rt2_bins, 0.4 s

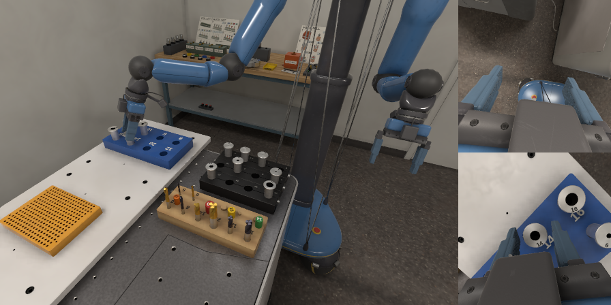R 567 -568 1000, 31 -22 -92, -59 -81 0, 50. L 377 240 1013, 37 0 -93, 1 -100 0, 94. Base. Camera 1068 40 1449, -73 -33 -60, -42 91 1

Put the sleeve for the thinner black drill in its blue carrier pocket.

0 122 168 152 128 128 141 119 128 128 128 128 128 128 0 128 128 128
